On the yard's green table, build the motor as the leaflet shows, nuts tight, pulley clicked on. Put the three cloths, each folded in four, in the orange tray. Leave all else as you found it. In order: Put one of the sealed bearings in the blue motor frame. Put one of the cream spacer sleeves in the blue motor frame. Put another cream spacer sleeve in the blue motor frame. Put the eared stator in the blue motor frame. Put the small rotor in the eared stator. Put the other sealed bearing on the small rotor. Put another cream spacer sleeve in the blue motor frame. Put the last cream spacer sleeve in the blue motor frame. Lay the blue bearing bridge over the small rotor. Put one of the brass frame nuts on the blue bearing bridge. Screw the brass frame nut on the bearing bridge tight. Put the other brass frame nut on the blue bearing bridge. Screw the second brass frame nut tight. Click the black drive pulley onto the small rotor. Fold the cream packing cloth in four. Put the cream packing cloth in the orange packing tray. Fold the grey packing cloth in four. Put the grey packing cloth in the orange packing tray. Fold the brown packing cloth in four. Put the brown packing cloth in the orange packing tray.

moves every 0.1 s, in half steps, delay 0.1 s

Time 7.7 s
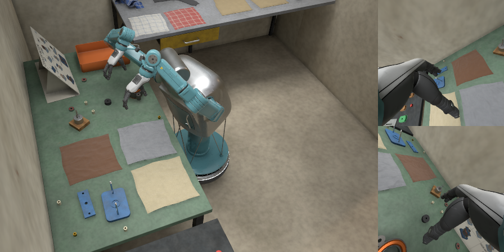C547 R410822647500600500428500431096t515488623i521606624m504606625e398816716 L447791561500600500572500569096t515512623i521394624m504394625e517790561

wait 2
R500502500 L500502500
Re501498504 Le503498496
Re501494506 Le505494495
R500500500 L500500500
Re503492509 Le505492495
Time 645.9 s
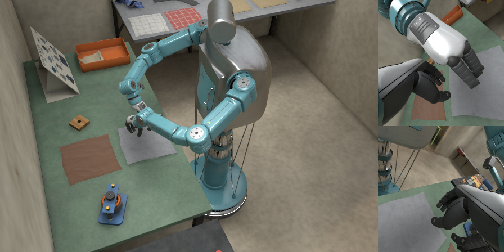C547 R458837565500600500572500431028t515525624i521569626m504568625e461787645 L445836551500600500572500431028t515475625i521432625m504432625e518778491

Rt500499500i500501500m500501500 Li500499500m500499500
R500500502t500494500i500506500m500507500 L502500498t500506500i500494500m500494500
R499500506t500489500i500511500m500511500 L503502496t500511500i500489500m500489500
R498502510 L503502492
R498504512 L504504490
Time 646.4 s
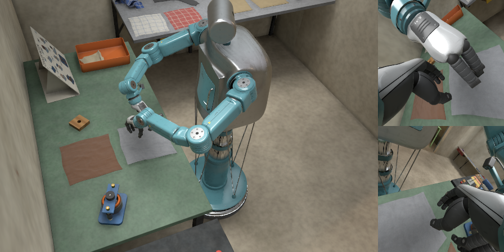C547 R458837565500600500572500431043t515518624i521576626m504576625e461787646 L445837551500600500572500431043t515482625i521424625m504424626e519778491

R497504516500508500500t500498500 L506504489500496500500
R497504518500516500500 L508504487500492500500
R495504521500524500500 L511504483500488500500
R496504524500530500500 L511506482500484500500
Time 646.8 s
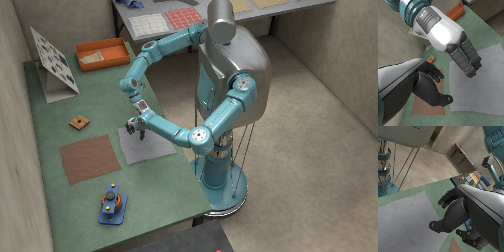C547 R458838569500600500567500425050t515514624i521580626m504579625e461788651 L447837548500600500575500434050t515486625i521421625m504421626e521778490

R496504526500534500500 L511508482500482500500
R496506526500534500500 L511508482500482500500
R494506525500534500500 L511508483500482500500
R494506525500534500500 L511510483500482500500
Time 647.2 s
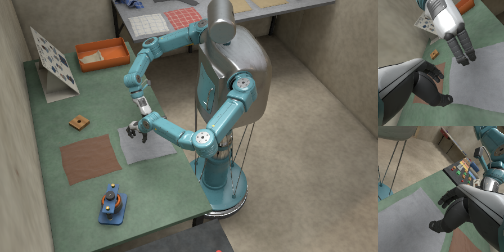C547 R456839575500600500543500410050t515514624i521580626m504579625e461790664 L450839544500600500584500446050t515486625i521421625m504421626e525779486

R496506526500534500500 L511510483500482500500
R496506526500534500500 L512512486500482500500
R494508525498534500500e507498544 L512514488500480500500
R494508525498534500500 L512514490500482500500
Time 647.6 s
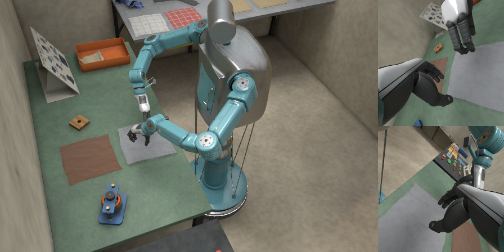C547 R456840580500600500522500402050t515514624i521580626m504579625e462791671 L452841541500600500590500456050t515486625i521421625m504421626e528780485

R494510525500534500500 L514516490500482500500
R494512523502534500500 L513518494500482500500
R493512521500534500500 L512518498500482500500e506510499
R493514521500534500500 L510518500500482500500
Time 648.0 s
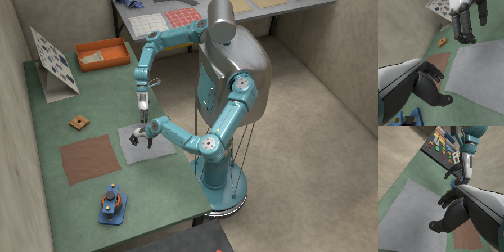C547 R454842585500600500494500400050t515514624i521580626m504579625e465792680 L455845539500600500596500470050t515486625i521421625m504421626e531783484

R491516521500534500500 L510520500500482500500
R493516519500534500500 L512520504500482500500
R493518517500536500500 L511520506500482500500
R491518517500536500500 L509520507500482500500
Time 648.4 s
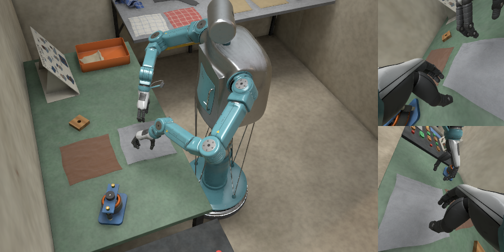C547 R452846589500600500468500405050t515514624i521580626m504579625e468795684 L457850540500600500599500484050t515486625i521421625m504421626e532787485

R491520517500534500500 L509518507500482500500
R492520515500534500500 L509518507498482500500
R492522513500534500500 L509520509498482500500
R492522511500534500500 L507520509500482500500
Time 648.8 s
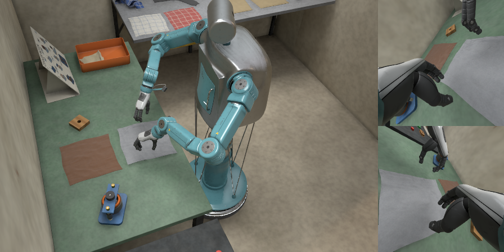C547 R450850593500600500445500416050t515514624i521580626m504579625e472800686 L459854542500600500600500497050t515486625i521421625m504421626e532792487

R492522511500534500500 L507520509500482500500
R491522509500534500500e511518494 L507518509500482500500
R493524509500534500500 L507520509500482500500
R492524511500534500500 L507520507500482500500
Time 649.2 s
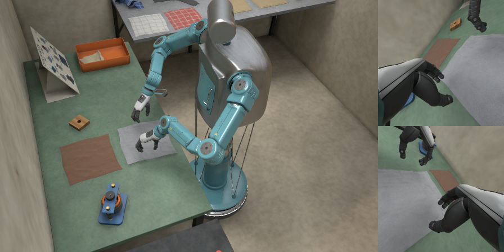C547 R449854594500600500428500430050t515514624i521580626m504579625e474803685 L460857543500600500600500509050t515486625i521421625m504421626e532796490

R493524509500534500500 L507520507500482500500
R493524509502534502500 L507520507500482500500
R493524507502534502500 L505522507500482500500
R495526505500534500500 L505522507500482500500e493514517
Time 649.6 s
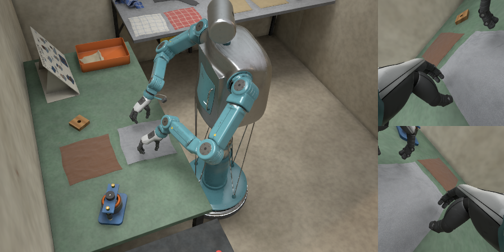C547 R447860597500600500413500451050t515514624i521580626m504579625e478808682 L462862545500600500597500522050t515486625i521421625m504421626e532800493

R495526507500528500500 L505522507500484500500
R495526505500520500500 L503522507500490500500
R497526504 L503522507
R497526504 L503520505500498500500
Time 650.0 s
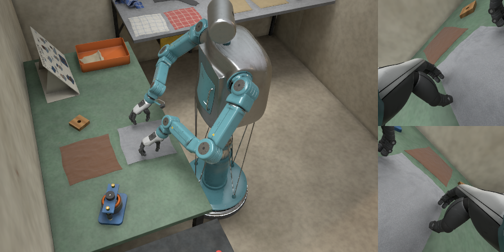C547 R446866598500600500405500468050t515514624i521580626m504579625e481813679 L463867547500600500595500532050t515486625i521421625m504421626e531804497

R497524504 L501518504
R498520500 L499518504
R500516500 L500516502
R500514500 L502512500
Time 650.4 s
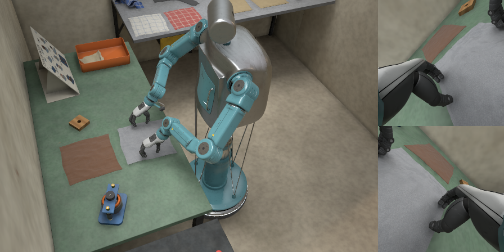C547 R445870598500600500405500468050t515514624i521580626m504579625e482814679 L463870547500600500595500532050t515486625i521421625m504421626e531805499

R500512500 L502508502
R500508500 L500506502
hold
hold
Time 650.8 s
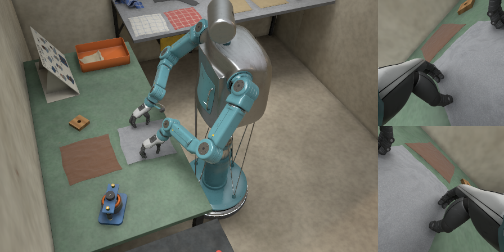C547 R446872598500600500405500468050t515514624i521580626m504579625e483815678 L463872547500600500595500532050t515486625i521421625m504421626e531806499

hold
R500502500 L500502500
R500504500 L500504500
R500506500 L500506500
R500506500 L500506500
R500508500 L500508500
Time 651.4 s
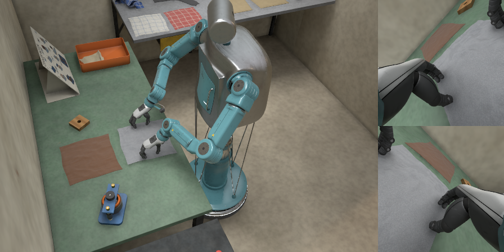C547 R446873598500600500405500467050t515514624i521580626m504579625e483815678 L463873547500600500595500532050t515486625i521421625m504421626e531807500

R500508500 L500508500
R500508500 L502508500
R500510500 Lm500499500
hold
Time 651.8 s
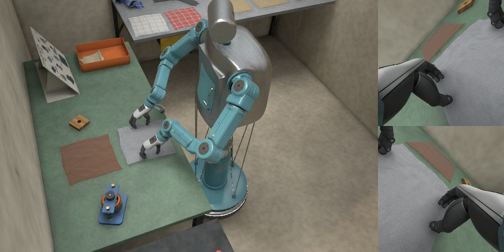C547 R445874598500600500405500468050t514514624i521579626m504579625e483815678 L463873547500600500595500532050t514486625i521421625m504421625e531807500

R500508502 Lt501500500
Rm500501501
Rt501501501
hold
Ri500500499
Rt502501500 Lt502500500
Rt501506500i500495500m500495500 Lt501495500i500505500m500504500
R500508502
Rm500495500 Li500505500m500504500
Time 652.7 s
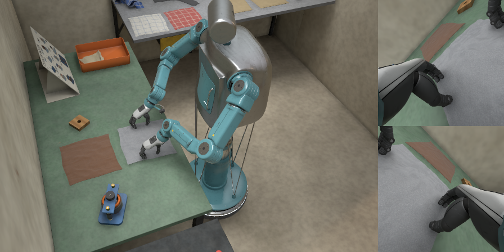C547 R445873598500600500405500467048t515514625i521577625m504577625e483815678 L463873547500600500595500532047t515485624i521423625m504422625e531807500

R500506502t500506499i500495500m500495500 Lt500495500i500505500m500504500
Ri500495500m500495500 Li500505500m500504500
Rt500506500i500495500m500495500 Li500505500m500504500
Ri500495500m500495500 L500506498t501495500i500505500m500504501
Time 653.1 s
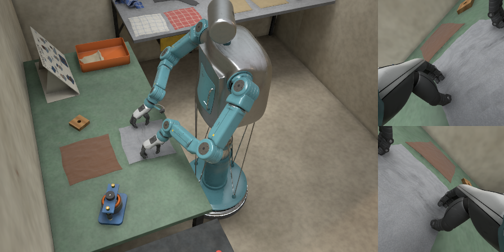C547 R445874598500600500405500467036t515519624i521571625m504571625e483815678 L463873548500600501595500532040t514483624i521428625m504427625e531807500

R500508500t500504500i500495500m500495500 Lt501495500i500505500m500504501
Rt501506500i500495500m500495500 Lt501495500i500505500m500504500
R500508502i500495500m500495500 Lt500495500i500505500m500505500
Rt501506500i500495500m500495500 L502508498t500495500i500505500m500505500
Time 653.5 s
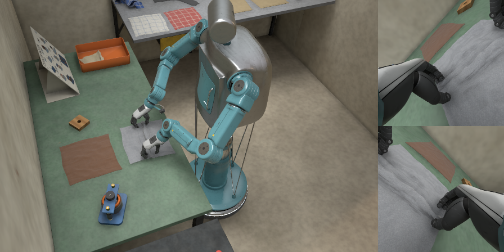C547 R446873598500600500405500467030t514521625i521566625m504565625e483816678 L463873548500600500595500532032t515479625i521433625m504432625e531807500

Rt501507500i500495500m500495500 Lt500494500i500505500m500505500
Rt501507500i500495500m500495500 L500508498t500494500i500505500m500505500
Rt501507499i500495500m500495500 Lt500493500i500505500m500505500
R498506502t500508499i500494500m500495500 Lt501493500i500506500m500505500
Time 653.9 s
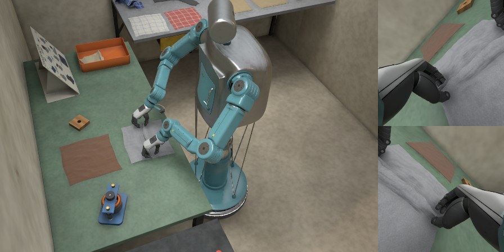C547 R446873598500600500405500467019t515526625i521560626m504560625e483815678 L463873548500600501595500532022t515476625i521439626m504438625e531807500

Ri500494500m500495500 Lt501492500i500506500m500505500
R500508502t500506500i500494500m500495500 Lt501492499i500506500m500505500
Rt500505500i500494499m500495500 L500506498t501492499i500506499m500505500
Rt500505500i500493498m500495500 Lt500492499i500507499m500505500
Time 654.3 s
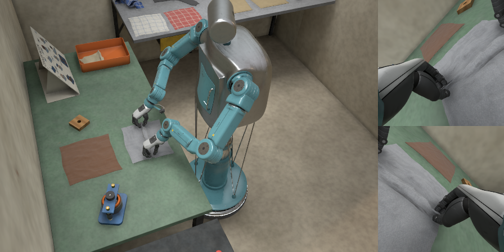C547 R445873598500600499405500467006t515533624i521553626m504553625e483816678 L463873548500600501595500532010t515470625i521445626m504444625e531807500

R500508502t501506500m500495500 L500506498i500506499m500505500
Rt501511497i499494498m500497498 L502508498t500495500i500505499m500505500
Rt504530487i498482491m501491494 Lt500499500m500505500
Rt507546473i496470482m501485490 Lt502479492i498514494m501506496
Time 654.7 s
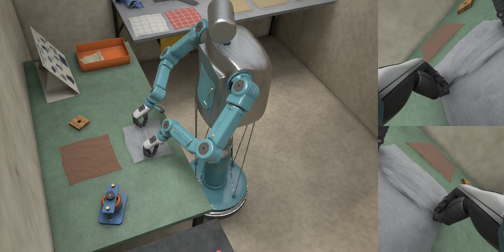C547 R446873598500600499405500467000t514534625i521550625m504549626e483816678 L462873548500600500595500532001t515466625i522450626m504449626e531807500

Rt508550468i496467479m501482490 Lt505461480i496526486m501513492
L502508498t508449467i494535477m502517488
R499506504 Li493534478m501517489
R499506504m501483489 Lt508451468
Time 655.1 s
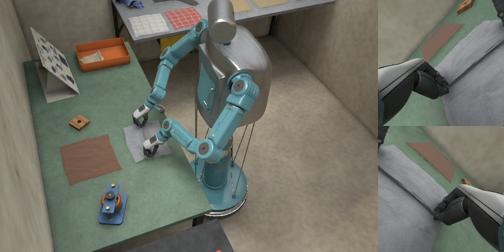C547 R446874598500600499405500467000t513536624i521548625m504549625e483816678 L462873548500600501595500532000t515463624i522450625m504451625e531807500

R499508504 L503508496
hold
L503508494
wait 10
R499502504 L503502494
R499496504 L501496494
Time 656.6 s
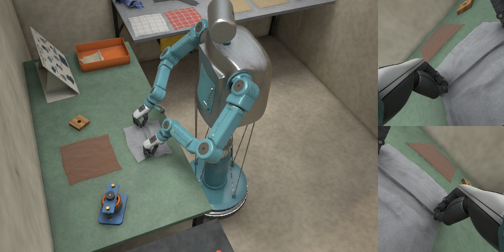C547 R446874597500600499405500467000t513537624i521548625m504549625e483816678 L462873548499600501595500532000t514461624i522451625m504451625e531807500

R497488504 L501488494
R495478503 L501480496i494535477
R495470503 L499470496
R495464503 L497464495
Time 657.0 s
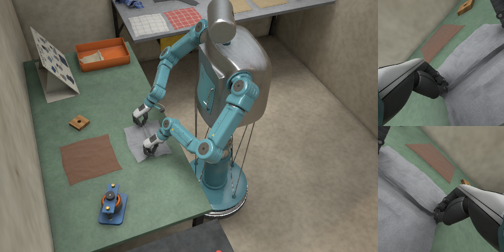C547 R446871597500600499405500467000t513537624i522548625m504549625e483815678 L463871548500600501595500532000t514461624i522450625m504451625e531807499

R494458501502502500500 L495458495498500500500
R494452501i495468479 L495454495
R494450499 L493450493
R490450500 L491448494e485474490
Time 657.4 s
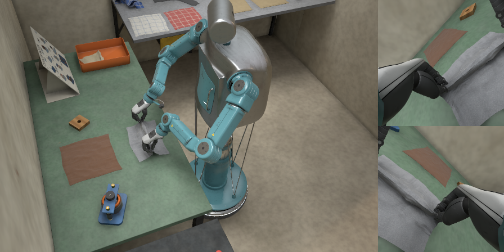C547 R445862597500600500405500468000t513537624i522548625m504549625e481813678 L462862548500600500595500532000t514461624i522450625m504451625e530804498

R488450498i495468479 L491450494e483474489
R486452498e476478496 L487452494e485476492
R483454495 L483454491
R477456494 L477456490
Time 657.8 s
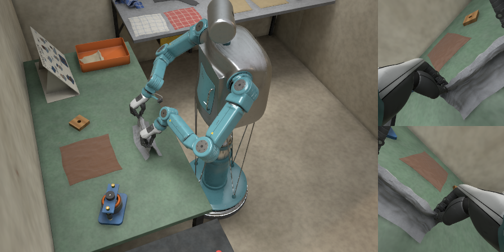C547 R443852596500600500405500468000t513537624i522548625m504549625e477810677 L460852547500600500595500532000t514461624i522450625m504451625e527799496

R469460491 L471462489
R463466490 L466466486
R459472489 L460472484
R457476489 L458476483498500500500
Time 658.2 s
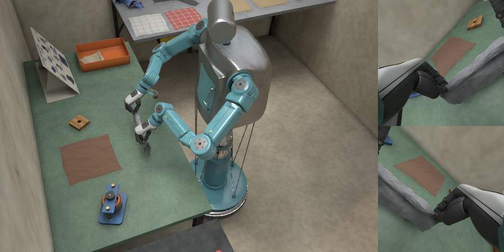C547 R436843594500600500405500468000t513537624i522548625m504549625e472805673 L453843545500600500595500532000t514461624i522450625m504451625e523794496

R456480487 L456480483
R456482487502500500500 L454482483
R457486489 L458486483
R461488490 L464488486
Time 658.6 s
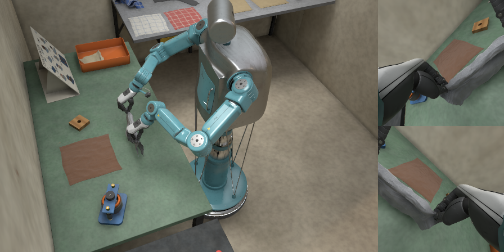C547 R427839591500600501405501468000t513537624i522548625m504549625e469802668 L444839542501600500595500532000t514461624i522450625m504451625e519791498

R469490493 L470490487
R475490494 L475492490e487486504
R480494497 L481494491
R484496497 L487494494
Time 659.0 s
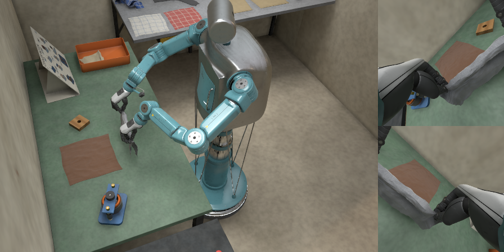C547 R421837589500600501405501468000t513537624i522548625m504549625e467801666 L438837540501600500595500532000t514461624i522450625m504451625e517790499

L495498495
hold
hold
hold
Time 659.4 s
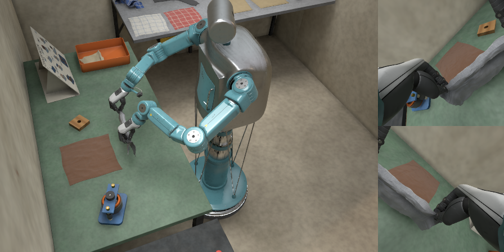C547 R420836588500600501405500468000t513537624i522548625m504549625e467800665 L436836540500600500595500532000t514461624i522450625m504451625e516789499

hold
hold
hold
hold
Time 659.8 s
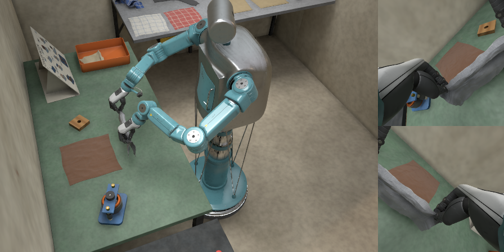C547 R420836588500600501405500468000t513537624i522548625m504549625e467800665 L436836540500600500595500532000t514461624i522450625m504451625e516789499

hold
hold
hold
hold
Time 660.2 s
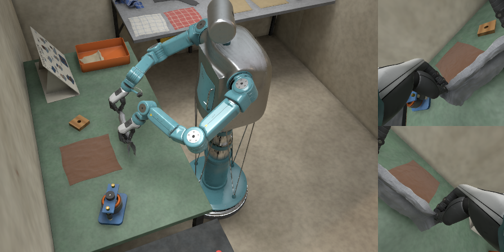C547 R420836588500600501405500468000t513537624i522548625m504549625e467800665 L436836540500600500595500532000t514461624i522450625m504451625e516789499

hold
hold
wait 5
R500504502 L500506498
R502510502 L502510498
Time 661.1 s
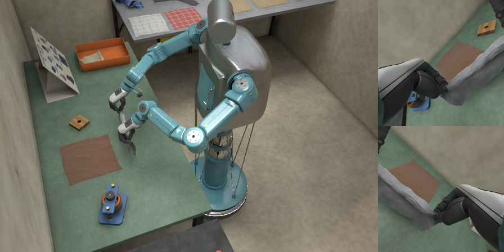C547 R420836588500600501405500468000t513537624i522548625m504549625e467800665 L436836540500600499595500532000t514461624i522450625m504451625e516789500

R504516503 L504516499
R506522503 L504522501
R508526503 L508528501
R512530504 L512530504
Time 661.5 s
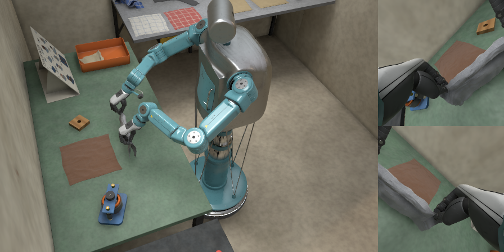C547 R421841589500600501405500468000t513537624i522548625m504549625e468802665 L437841540500600499595500532000t514461624i522450625m504451625e517791500

R519532505e510510514 L517532505
R523534508 L523534508
R527534510 L527534508
R529534509 L529534511
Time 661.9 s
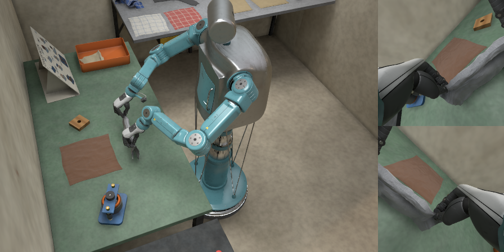C547 R425847590500600501405500468000t513537624i522547625m504549625e470804667 L441847541500600499595500532000t514461624i522450625m504451625e519794500

R529530509 L529530511
R531530511 L531528511
R533528511 L531528509
R533528511 L533530509
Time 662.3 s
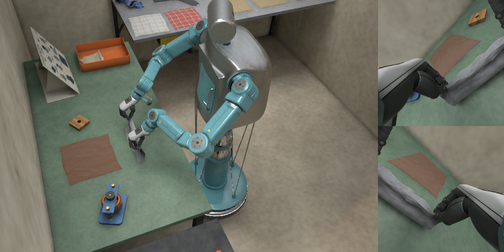C547 R431853592500600501405500468000t513537624i521547625m504549625e473808670 L447853544500600499595500532000t514461624i522450625m504451625e522798500

R533528511 L533530511e513512496
R533528511 L533528511
R531526511 L533526511
R533526511498500500500 L535524512
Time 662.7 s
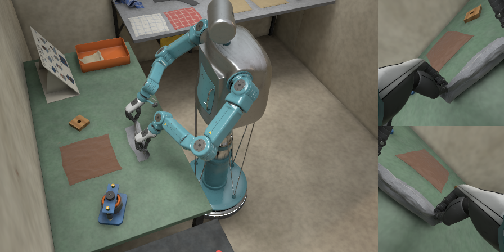C547 R438859594500600501405500468000t513537624i521547625m504549625e477811674 L454859546500600499595500532000t514461624i522450625m504451625e525801499

R535524512 L535524512
R537524512 L535524510
R537524512e514506514 L535522512
R537520512 L537520512
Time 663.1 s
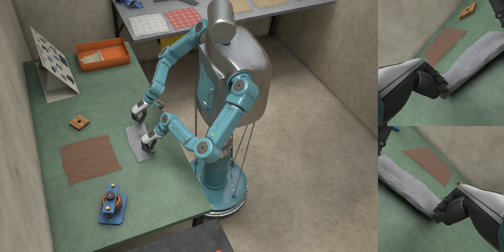C547 R447865597500600500405500468000t513537624i521547625m504549625e482815678 L463865549500600499595500532000t514461624i522450625m504451625e530805499

R537518512 L539520512
R537518512 L539518512
R535516512 L535516512
R531514511 L529514509e510506500
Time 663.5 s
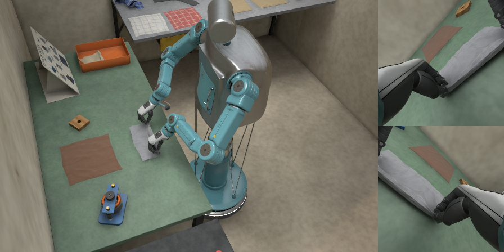C547 R453868599500600500405500468000t513537624i521547625m504549625e485816680 L470868551500600499595500532000t514461624i522450625m504451625e533808499

R525512510 L525512508e508504499
R521508507 L521508507e506504499
R515506504 L515506504
R510506504 L510504504
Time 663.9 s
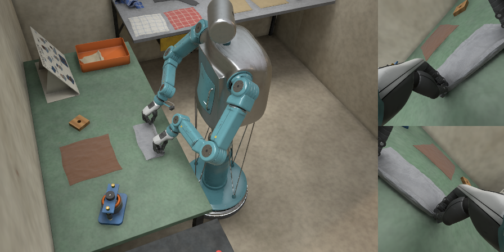C547 R459871601500600500405500468000t513537624i521547625m504549625e488817683 L475871553500600499595500532000t514461624i522450625m504451625e536809499

L506502503
R502500500
hold
hold
R502500500t509547470 L502502500t508454471i494534478m502516490
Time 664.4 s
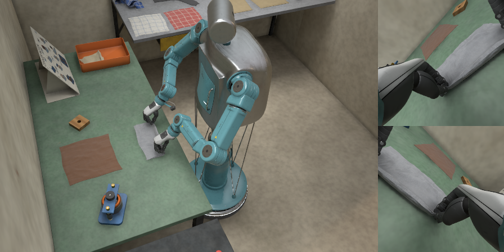C547 R459871602500600500405500468000t513537624i521547625m504549625e489818683 L476871553500600499595500532000t514461624i522450625m504451625e536809499

R506500503t507536481i497480488m501491493 L506502501t506466482i496523487m501508494
R508500503t504511495i499505499m500507498 L508500501t503491496i499500497m500493499
R508500503t502491500i500517500m499517500 L508500501t501511500i500484500m501483500
R506498503t502486501i499521501m497518501 L506498503t502516501i499479501m501482501
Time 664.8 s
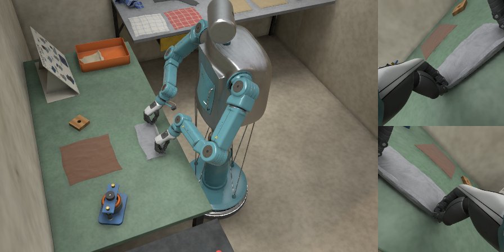C547 R461871602500600500405500468000t513539623i521551625m506554624e489818683 L477871554500600499595500532000t514460623i522447625m503446624e537810499

R506496501t502482502i499519500m498515501 L506496503t502519502i498482500m501485501
R506494501t500492501i500508500m499506500 L506494503t500509501i499493500m500494501
R506492501i500501500m500501500 L504490501t500502500i500500499m500499500
R504486503t500501500i501498500 L502486500i501502500
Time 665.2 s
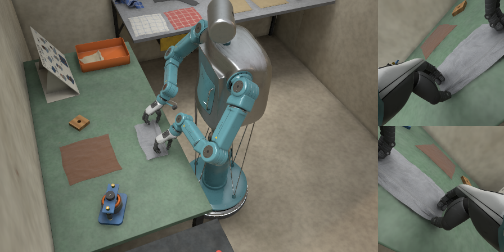C547 R462870602500600500405500468031t515524624i521570625m504570625e489818684 L478870554500600499595500532032t515477624i521430625m504430625e537810499

R502480502m500499500 L502480500t500498500m500501500
R500474500i500499500m500499500 L502474500i500501500
R500468498 L500468500
R500462498 L500462500
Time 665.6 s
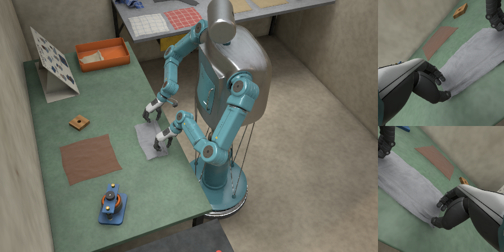C547 R462865603500600500405500468029t515525624i521569625m504569625e489817684 L479865554500600499595500532028t515475624i521431625m504431625e537809498

R500460500e484488499 L500460500
R500464500 L500464500
R500470500 L500470500
R500484500 L500484500
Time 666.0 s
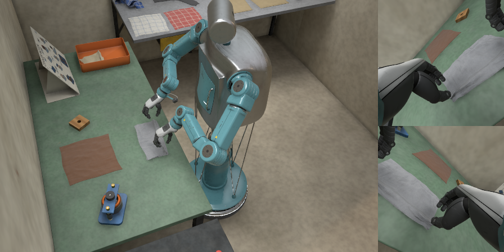C547 R462857603500600500405500468029t515525624i521568625m504568625e486815684 L479857554500600499595500532028t515474624i521431625m504431625e536807497

hold
R500500500
hold
Rt500497500i500503500m500504500 Lt500504500i500497500m500497500
R500500498500496500500t500491500i500509500m500509500 L496500499500502500500t500509500i500491500m500491500
R503500496500492500500t500490500i500510500m500510500 L494500499500506500500t500511500i500490500m500490500e495488493
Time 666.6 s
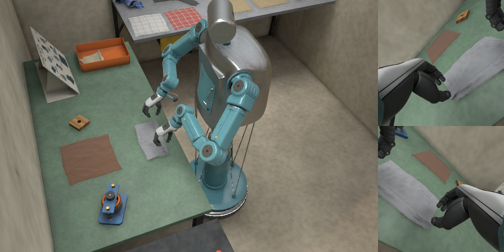C547 R462856603500600500405500468030t515524624i521569625m504569625e486815684 L479856554500600499595500532029t515475624i521431625m504431625e535806496

R503502494500488500500 L490500496500512500500
R505502493500484500500 L486500496502516500500
R507502491500480500500 L483502493502518500500
R508502489500476500500 L479500493500522500500
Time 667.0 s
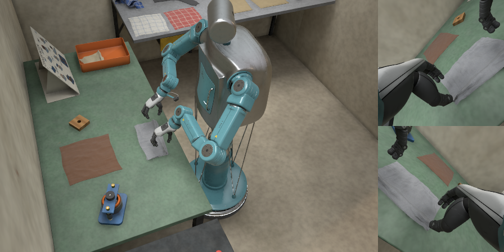C547 R463856601500600500408500460049t515515624i521579625m504579625e485814685 L477856554500600500597500525049t515485624i521421625m504421625e535804494

R508504487500472500500 L477500492500528500500
R508504485500468500500 L475500490500530500500
R508504485500466500500 L473502490500532500500
R508504485500466500500 L473502492500532500500
